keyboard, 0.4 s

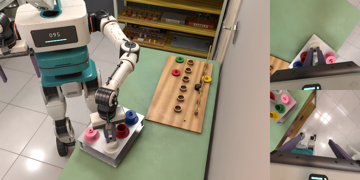R -489 739 805, 0 100 0, -98 0 -21, 128. L -109 917 607, 0 100 0, -95 0 -31, 17. Base. Camera 1055, -1 72 70, 100 1 0

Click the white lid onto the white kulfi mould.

L> f8 x6
